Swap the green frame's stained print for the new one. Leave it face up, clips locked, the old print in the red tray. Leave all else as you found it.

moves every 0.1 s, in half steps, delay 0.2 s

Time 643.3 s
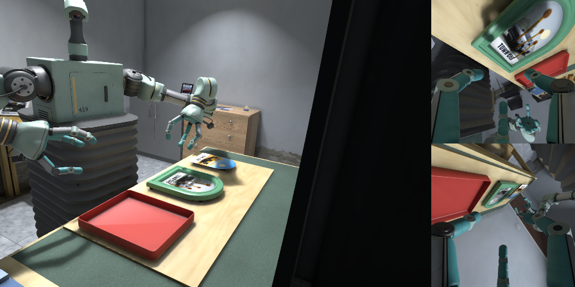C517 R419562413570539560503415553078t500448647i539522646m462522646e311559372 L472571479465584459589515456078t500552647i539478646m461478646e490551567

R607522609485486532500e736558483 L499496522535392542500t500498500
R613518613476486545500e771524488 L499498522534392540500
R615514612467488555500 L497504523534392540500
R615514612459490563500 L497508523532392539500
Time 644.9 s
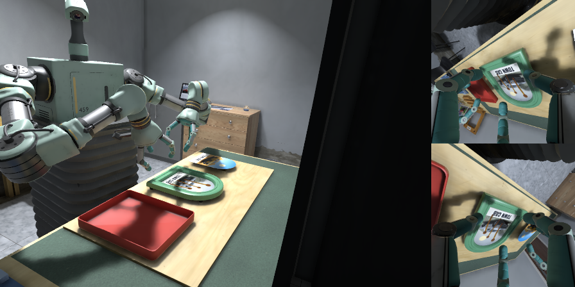C517 R457577452520587545536450579080t500452647i541524646m459524646e399554380 L472577486479586454536550579080t500548647i542476646m458476646e484561573

hold
hold
R496496500
R495494498 L496496500
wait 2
L495496498
hold
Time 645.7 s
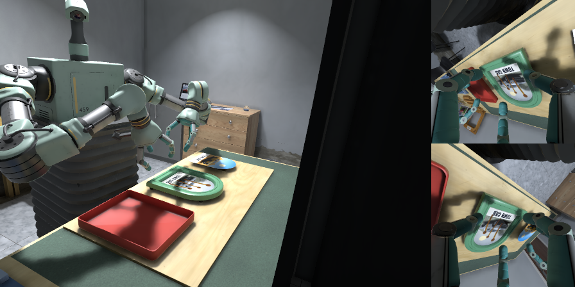C517 R456576451520587546536450579080t500452647i541524646m459524646e399554379 L472576486479587454536550579080t500548647i542476646m458476646e484561573

hold
hold
R498520501 L498518501
R498542501 L498542501
R497574503 L497572499
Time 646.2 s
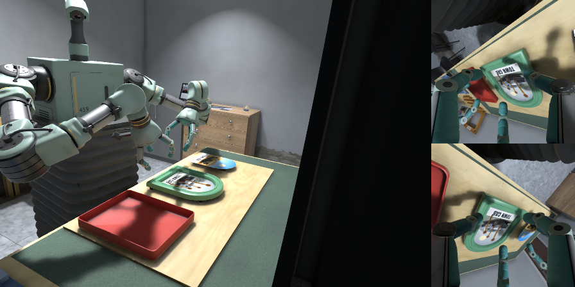C517 R456576451520587546536450579080t500452647i541524646m459524646e399554379 L472576485479587454536550579080t500548647i542476646m458476646e484561572

R498590505 L498590494
R499590509 L494588492
R502576510 L493574490
R504548514499500498500 L493548488502500499500
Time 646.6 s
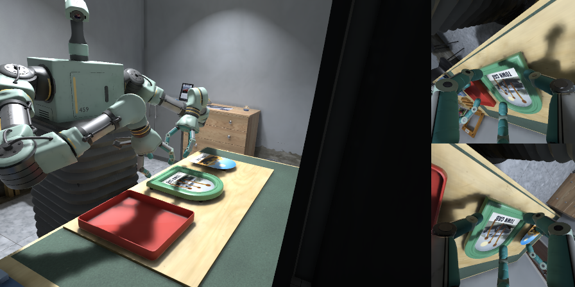C517 R456585452520587546536450579080t500452647i541524646m459524646e396559380 L472585485479586454536550579080t500548647i542476646m458476646e481565575

R504524516 L491524484
R504508516 L489508483
R504502516 L491500484500500500500
R504498514 L490498487
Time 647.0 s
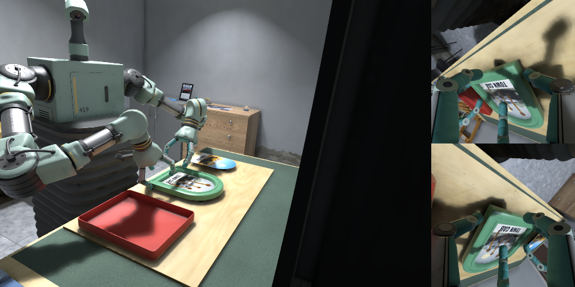C517 R457595454521587545536450579080t500452647i541524646m459524646e395566383 L471595483479587455536550579080t500548647i542476646m458476646e478571574

R502498510 Lt500498500
hold
Rt500504500 Lt500495500
hold
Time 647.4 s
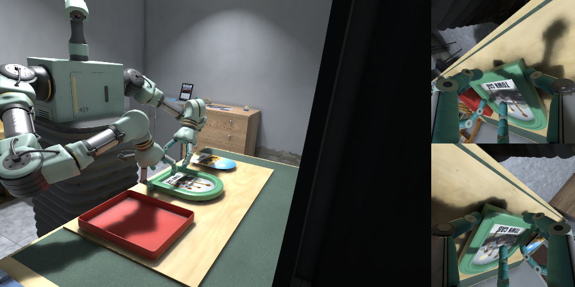C517 R458595455521587545536450579082t500449647i541524646m459524646e397566384 L470595482479587455536549579082t500552647i542476646m458476646e479571572

Rt500505500 Lt500494500
Rt500506500 Lt500493500
Rt500507500
R500494504 L496496495t500492499
R500478504t500508500 L494478496t500491499
R498454505 L494454496
R496418506t500509499 L492418497t500490499
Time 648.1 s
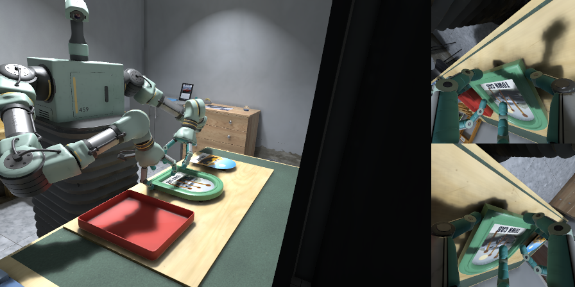C517 R458595455520587545536451579082t500449647i541524646m459524646e397565384 L470595482479587456536549579082t500551646i542476646m458476646e479571572

R492388506t500510499 L488388498
R486368508t500511499 L485368500t500489499
R485358511 L480360504t500488499
R481360512t500511499 L476360506
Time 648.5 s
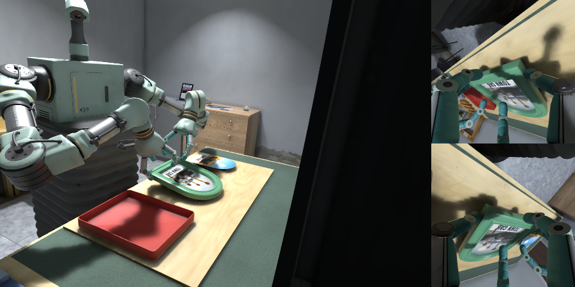C517 R458582455521587545536451579082t500449647i541524646m459524646e401557382 L470581482479587455536549579082t500551646i542476646m458476646e484564569

R478364514t500512499 L474366506
R476376515 L474378506t500488499
R478390514502500499500t500513499 L474390506
R481406510505500507500t500513499 L476406506501500508500t500487499
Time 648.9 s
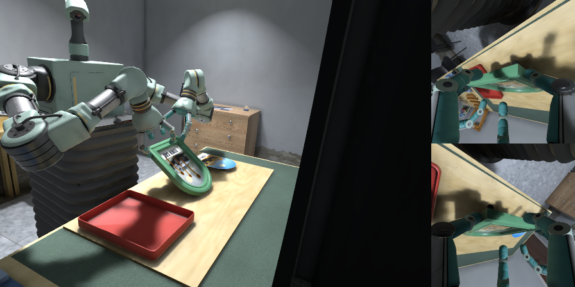C517 R455562457521587545536451579082t500449647i541524646m459524646e406545381 L467562483479587455536549579081t500550646i542476646m458476646e490553563

R484420509510500513500t500514499 L482420503504500516500
R492434506516500528500 L489436500511500530500t500487499
R500448504521498539500 L496450495517500541500
R505462502525498548500 L503464492521502550500t500487499
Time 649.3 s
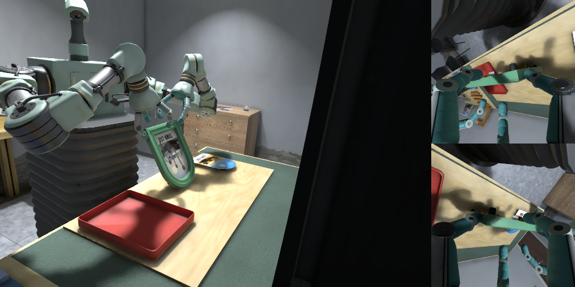C517 R452549457515587547540451578080t500451647i541524646m459524646e409536382 L465549485474587458533549581081t500549647i542476646m458476646e493545559

R511474500529500553500t500513498 L507476491523502555500
R512486497529500553500 L509486490523500555500t500487499
R514494496527500549500 L511494489522500552500
R527504491520500537500 L523504482517500541500t500487499
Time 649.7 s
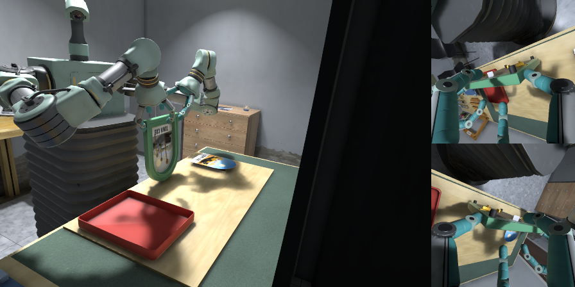C517 R453545457492581558553454572080t500452647i541524646m459524646e412535385 L466545485451582469520545587080t500549647i542476646m458476646e494544554

R543510484515500526500 L539512475510500528500
R562512476 L558512467
R576510470 L572510459500498506500
R587512463500502494500 L583512454496498495500t500486499
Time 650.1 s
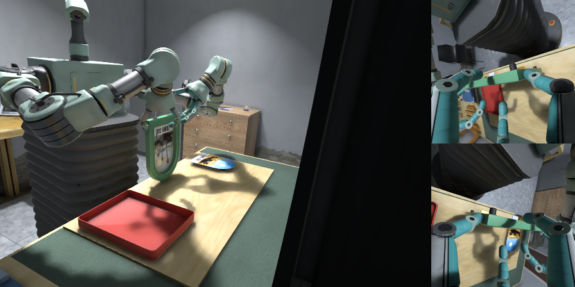C517 R457546455479574564560458568080t500452647i541524646m459524646e414535387 L469546483438574475513541590080t500549647i542476646m458476646e495545552

R592516461496502484500t500513499 L590516451492498486500
R596526459489502474500 L594528450488498477500
R596538459487500469500 L593540448485500469500t500487498e504486468
R595552462484500463500 L591554448482500467500
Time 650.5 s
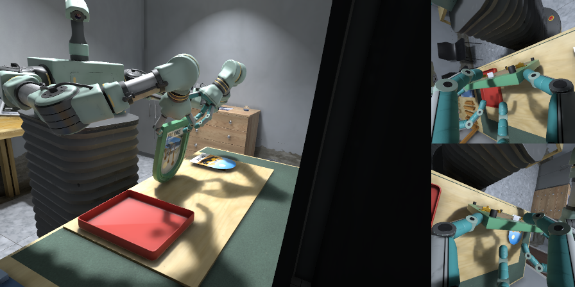C517 R472549448481575563559457569079t500452646i541524646m459524646e419527392 L485548476440576474514542590079t500547647i542476646m458476646e496538548

R589564464486500462500 L586566451481500465500
R583576469485500461500 L576578455480500463500t500490499
R573584471485500461500 L569584458480500463500t500490499
R564594477486500462500 L560594462481500465500
